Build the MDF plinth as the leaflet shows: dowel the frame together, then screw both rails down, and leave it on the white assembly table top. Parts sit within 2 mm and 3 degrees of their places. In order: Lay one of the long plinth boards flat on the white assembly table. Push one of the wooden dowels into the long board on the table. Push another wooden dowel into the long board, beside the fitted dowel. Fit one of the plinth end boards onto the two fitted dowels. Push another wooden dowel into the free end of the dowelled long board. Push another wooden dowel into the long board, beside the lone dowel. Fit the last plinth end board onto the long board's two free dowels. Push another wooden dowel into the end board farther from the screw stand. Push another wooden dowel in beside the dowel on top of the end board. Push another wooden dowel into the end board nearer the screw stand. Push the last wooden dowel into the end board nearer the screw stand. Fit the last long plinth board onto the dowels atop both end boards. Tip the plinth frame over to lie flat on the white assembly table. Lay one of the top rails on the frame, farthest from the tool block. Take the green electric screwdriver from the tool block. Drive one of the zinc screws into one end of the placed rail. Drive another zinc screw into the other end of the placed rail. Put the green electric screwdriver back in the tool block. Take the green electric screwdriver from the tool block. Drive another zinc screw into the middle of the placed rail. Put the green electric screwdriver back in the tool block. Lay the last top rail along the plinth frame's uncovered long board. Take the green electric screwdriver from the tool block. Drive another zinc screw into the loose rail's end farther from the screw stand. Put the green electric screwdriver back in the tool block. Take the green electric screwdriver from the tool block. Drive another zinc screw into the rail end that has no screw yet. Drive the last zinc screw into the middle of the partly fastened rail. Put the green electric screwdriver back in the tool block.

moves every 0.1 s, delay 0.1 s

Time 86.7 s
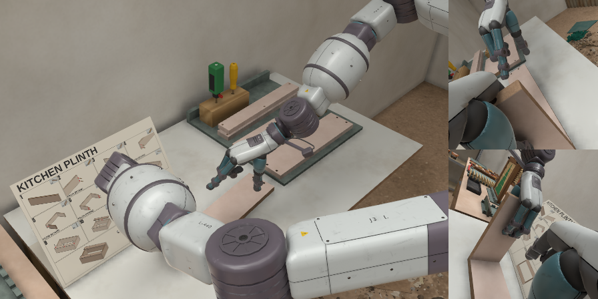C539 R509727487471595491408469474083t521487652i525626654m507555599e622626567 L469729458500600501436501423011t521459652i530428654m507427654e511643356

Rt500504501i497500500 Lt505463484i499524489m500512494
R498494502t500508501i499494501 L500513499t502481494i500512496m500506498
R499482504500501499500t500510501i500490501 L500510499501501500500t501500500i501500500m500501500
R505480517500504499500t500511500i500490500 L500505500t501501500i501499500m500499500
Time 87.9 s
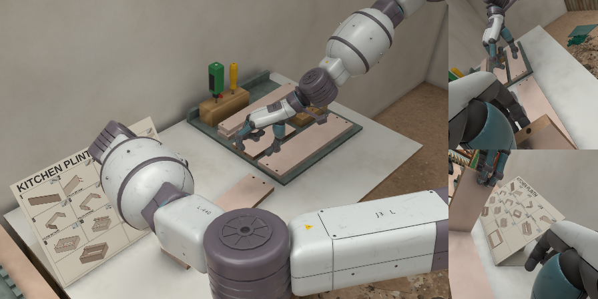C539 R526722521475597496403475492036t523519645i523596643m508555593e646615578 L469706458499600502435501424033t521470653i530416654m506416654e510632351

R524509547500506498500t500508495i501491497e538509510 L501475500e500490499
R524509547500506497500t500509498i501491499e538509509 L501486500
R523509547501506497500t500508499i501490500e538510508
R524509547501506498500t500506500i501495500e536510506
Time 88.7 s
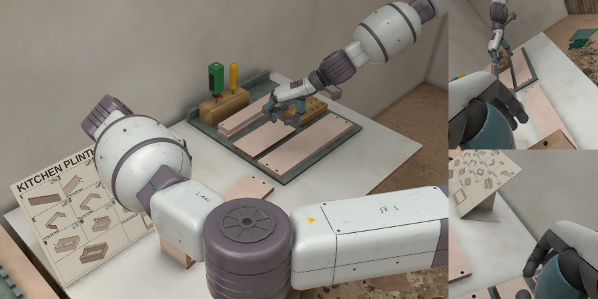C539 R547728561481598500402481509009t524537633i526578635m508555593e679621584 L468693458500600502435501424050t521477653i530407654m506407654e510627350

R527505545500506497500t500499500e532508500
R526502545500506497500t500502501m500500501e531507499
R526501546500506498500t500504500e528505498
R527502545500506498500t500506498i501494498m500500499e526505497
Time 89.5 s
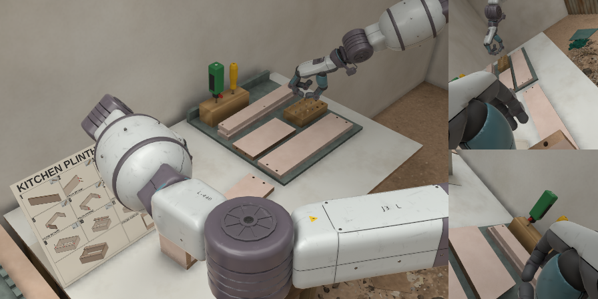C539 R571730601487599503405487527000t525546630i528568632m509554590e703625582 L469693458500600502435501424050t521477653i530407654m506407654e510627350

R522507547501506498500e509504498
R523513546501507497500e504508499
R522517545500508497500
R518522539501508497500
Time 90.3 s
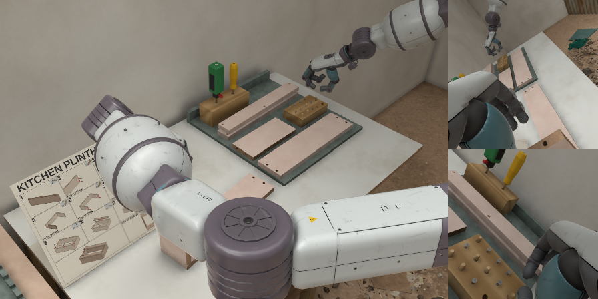C539 R589746635495600505412493546004t524540633i526576635m509554593e702631582 L469694458500600502435501424050t521477653i530407654m506407654e510627350

R500506499
hold
hold
hold
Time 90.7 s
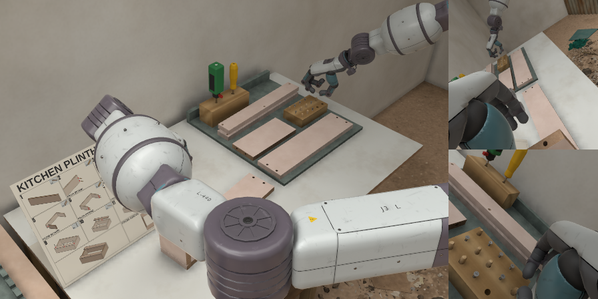C539 R589750635495600506412493547004t524540633i526576635m509554593e700633582 L469693458500600502435501424050t521477653i530407654m506407654e510627350

R500501500
hold
R500501500 L500501501
hold
hold
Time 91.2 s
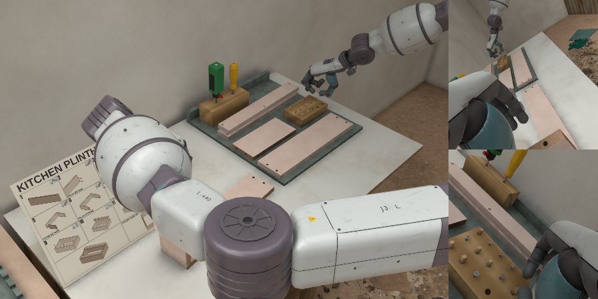C539 R589750635495600506412493547004t524540633i526576635m509554593e700633582 L469694458500600502435501424050t521477653i530407654m506407654e510627350

hold
R500507500
R500513500e491502501
R500514501 L500501500
R499510501
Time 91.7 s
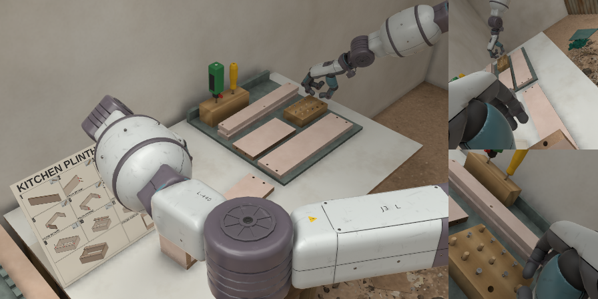C539 R589753635495600506412493547004t524540633i526576635m509554593e699634582 L469694458500600502435501424050t521477653i530407654m506407654e510627350

R500510500
R500509500
hold
hold
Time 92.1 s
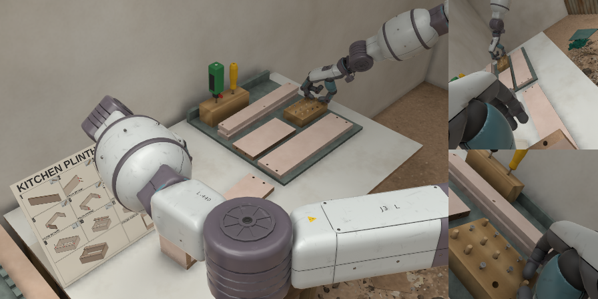C539 R589757635495600506412493547004t524541632i526576635m509554593e696635582 L469694458500600502435501424050t521477653i530407654m506407654e510627350

R500503500t500499501
hold
Rt500501501
Rt500504501i500496500
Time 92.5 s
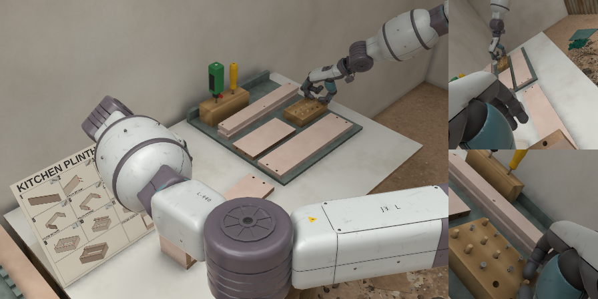C539 R589757635495600506412493547004t524541632i526576635m509554593e696635582 L469694458500600502435501424050t521477653i530407654m506407654e510627350

hold
Rt500504501i500495501
Rt500503501i500496501
R500504501i500496501
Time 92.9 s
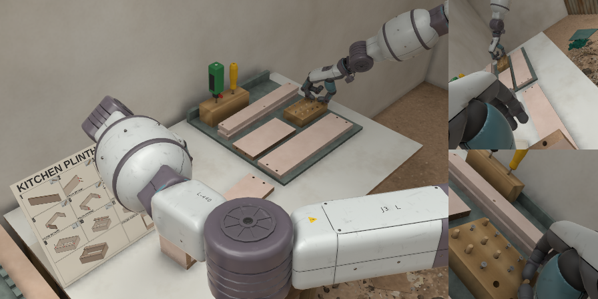C539 R589757635495600506412493547000t524544633i527572635m509554593e696635582 L469694458500600502435501424050t521477653i530407654m506407654e510627350

Rt500499500i500499500
R501504500t501501498i501498498m500500498
Rt501504497i501496497m500499496
Rt501505497i501494497
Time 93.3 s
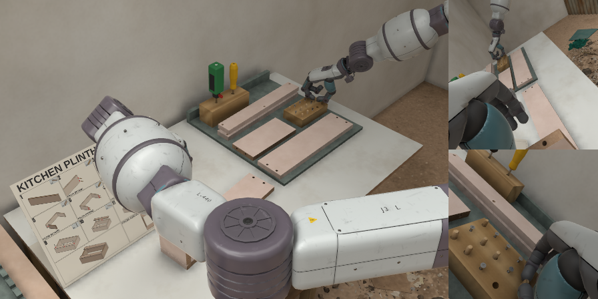C539 R588757635495600506412493547000t524545633i527570635m509554593e696635582 L469694458500600502435501424050t521477653i530407654m506407654e510627350

Ri501495498m500500496
Rt501505499m500500496
Rm500500496
Rm500500496
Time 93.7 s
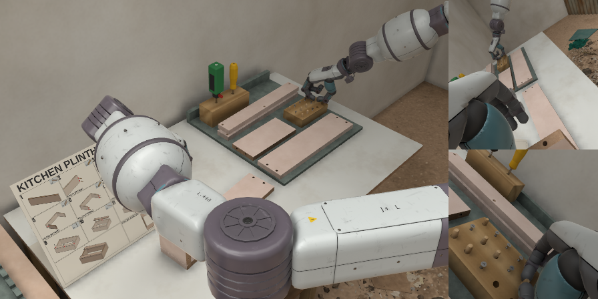C539 R588757635495600506412493547000t524546632i528569634m509554588e696636582 L469694458500600502435501424050t521477653i530407654m506407654e510627350

hold
Rm500500496
R500499500
R500495500m500500496
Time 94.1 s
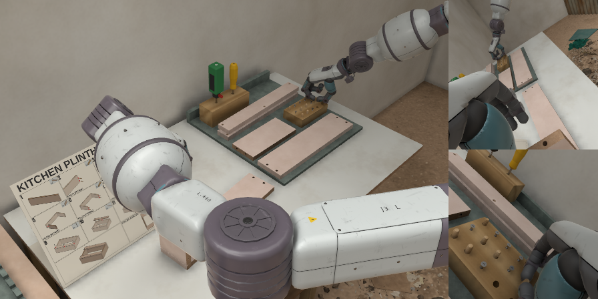C539 R588757635495600506412493547000t524546632i528569634m509554583e696636582 L469694458500600502435501424050t521477653i530407654m506407654e510627350

R500491500
R500489500
R501486500t501506498m500502499
R500484499
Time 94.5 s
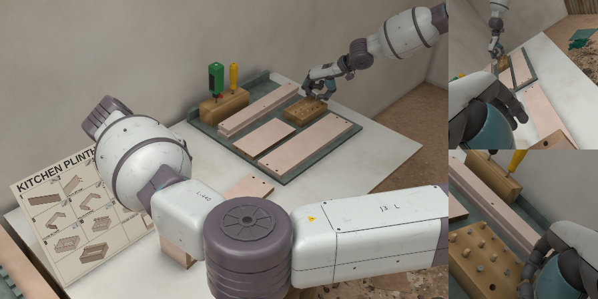C539 R588754635495600506412493547000t524546632i528569634m509554580e698634582 L469694458500600502435501424050t521477653i530407654m506407654e510627350

R494482488500499500500
R486482475500497499500
R480484464500496499500
R477487458500497500500e498498501
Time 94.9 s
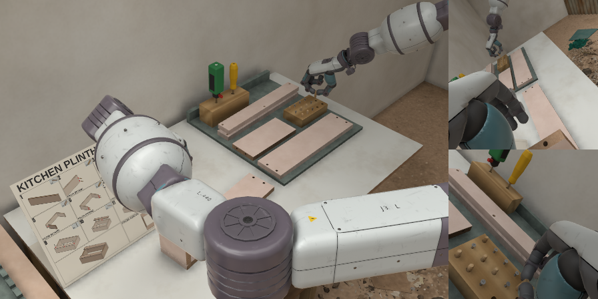C539 R586746630495600506411493545000t524546632i528569634m509556579e701632582 L469694458500600502435501424050t521477653i530407654m506407654e510627350

R476490456500497500500
R475491455500497499500
R474492455500497499500
R474493455500497500500e485502501
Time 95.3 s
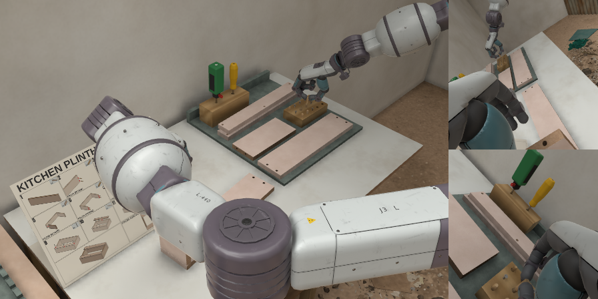C539 R575741611496600506409493541000t524546632i528569634m509556579e700632582 L469694458500600502435501424050t521477653i530407654m506407654e510627350

R473497456499497500500e480503501
R472501457500497500500e476505501
R472507456500497499500e473508501
R472508456500498500500e472510500
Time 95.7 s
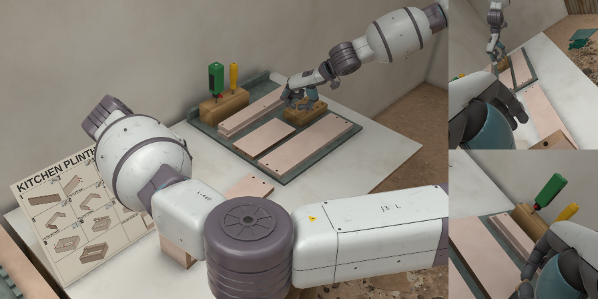C539 R563739592496600506407494537000t524546632i528569634m509556579e692634583 L469694458500600502435501424050t521477653i530407654m506407654e510627350

R472507457500498500500
R473506456500498500500
R474508456500498500500
R474508456500498501500e468512496
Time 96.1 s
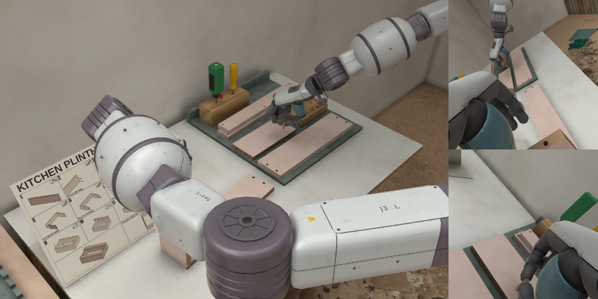C539 R550742574496600506406494534000t524546632i528569634m509556579e679638583 L468694458500600502435501424050t521477653i530407654m506407654e510627350

R473507456499498501500e466510494
R473507456e465512493
R473508457500498500500e465514491
R474510457500498500500e465515489
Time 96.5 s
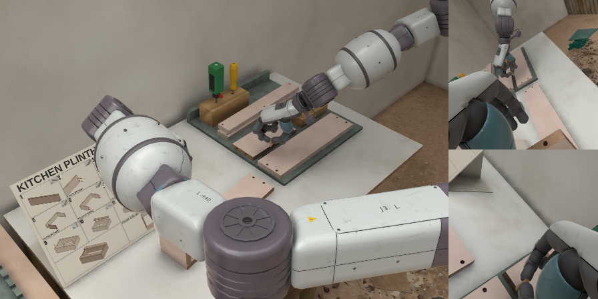C539 R538745555495600505405494531000t524546632i528569634m509556579e664644580 L468694458500600502435501424050t521477653i530407654m506407654e510627350

R475510461500498501500e467514488
R479515465500497501500e471515488
R488519477500498500500
R495517492
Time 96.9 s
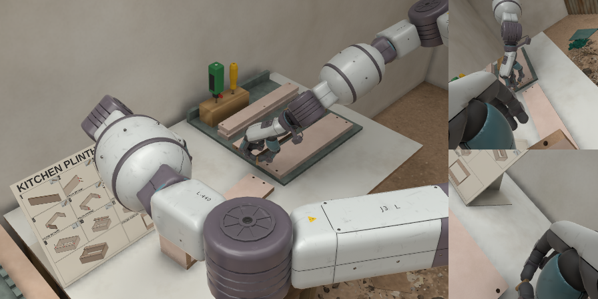C539 R527751537495600505404494528000t524546632i528569634m509556579e649650576 L469694458500600502435501424050t521477653i530407654m506407654e510627350

R500511500
hold
hold
R500500500
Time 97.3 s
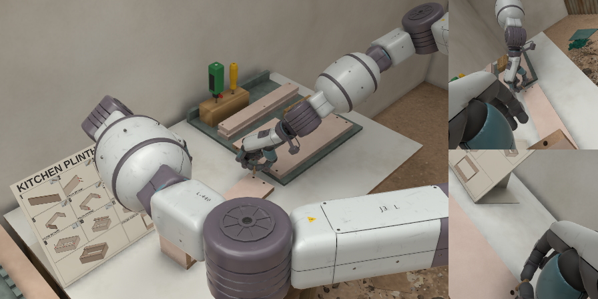C539 R526756535495600505404494528000t524546632i528569634m509556579e647654574 L469694458500600502435501424050t521477653i530407654m506407654e510627350

hold
R500503500
R500504499
R501506499t502506497i500495499
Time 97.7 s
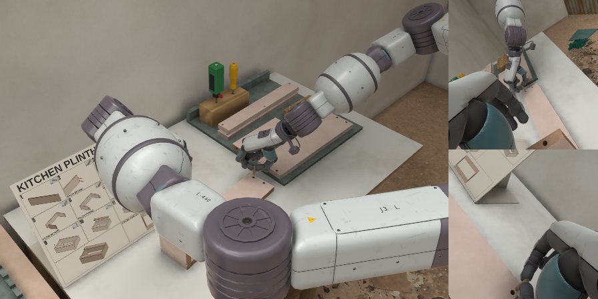C539 R526756535495600505404494528000t524546632i528569634m509556579e647654574 L468694458500600502435501424050t521477653i530407654m506407654e510627350

R501506499
R500506500
R498505501
R498504502
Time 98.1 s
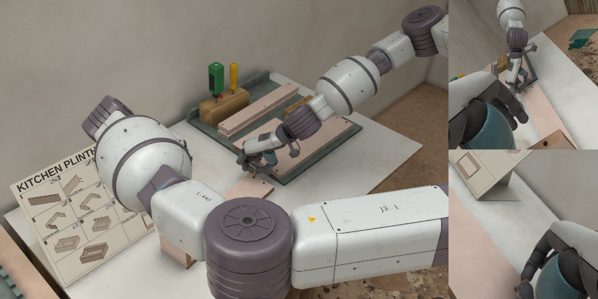C539 R526759535495600505404494528000t525546633i527569635m509556579e647656574 L469694458500600502435501424050t521477653i530407654m506407654e510627350

R499503502
R499503501
R500503500
hold
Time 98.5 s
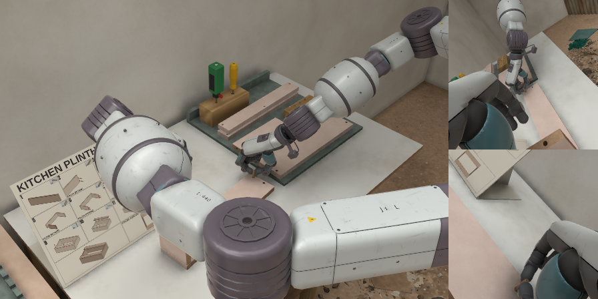C539 R526760536495600505404494528000t525546633i527569635m509556579e647657573 L469694458500600502435501424050t521477653i530407654m506407654e510627350

R500502500
R500502500
hold
hold
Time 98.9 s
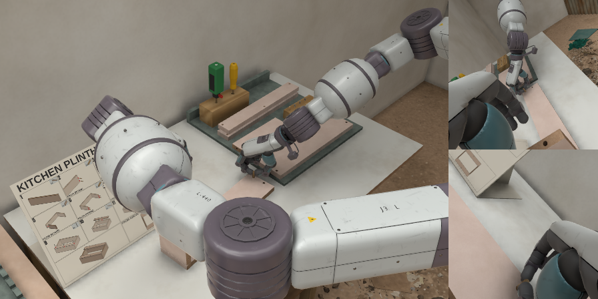C539 R526761536495600505404494528000t525546632i527569635m509556579e647657573 L469694458500600502435501424050t521477653i530407654m506407654e510627350

Rt501505498
R500500500t500502499i500498499
R500499500t500499500i500501500
R500498500
R500496500t500499500i500501500e498495501
R499493500i500501500
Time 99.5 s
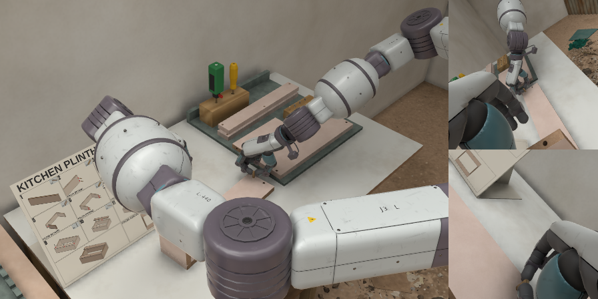C539 R526761536495600505404494528000t524545633i527571636m509556579e647657573 L469694458500600502435501424050t521477653i530407654m506407654e510627350

R498490500t500498500i499502500
R497489501t500496500i499505500m500499503
R492491502m500499507
R488497502m500500507
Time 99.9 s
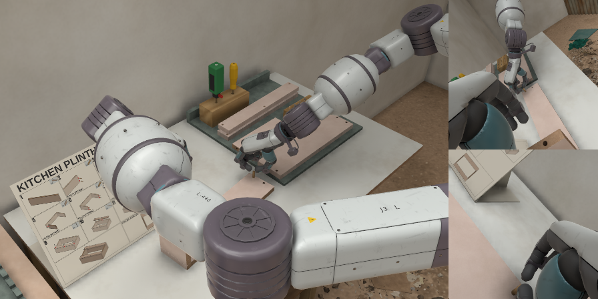C539 R525757536495600505404493528001t524543633i527573636m509556579e646654574 L469694458500600502435501424050t521477653i530407654m506407654e510627350

R490504502m500500508
R495509501i500501500m500500507
R498510500m500500503
R500510500m500500503e497503498
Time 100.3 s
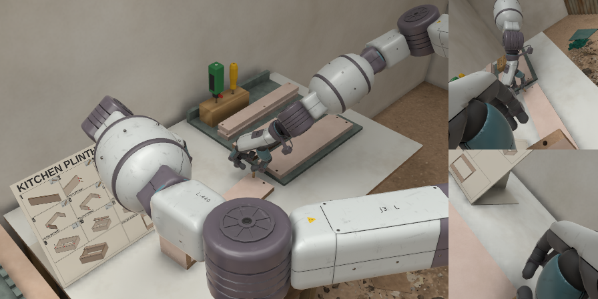C539 R521758537495600505404494528004t524541632i526576636m509555589e644655573 L468694458500600502435501424050t521477653i530407654m506407654e510627350

R500512500t500499502
R500515501
R500517501
R500517501t501498504
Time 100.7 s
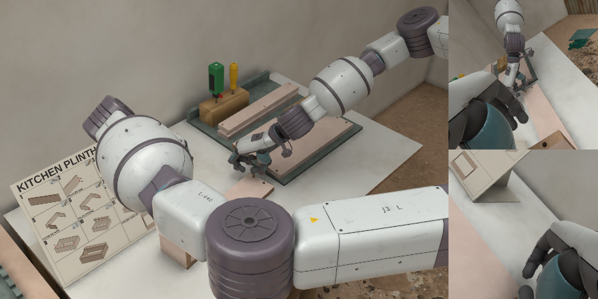C539 R521760536495600505404494528004t523542631i526577636m509555592e642656572 L469694458500600502435501424050t521477653i530407654m506407654e510627350

hold
hold
Rt503496507
hold
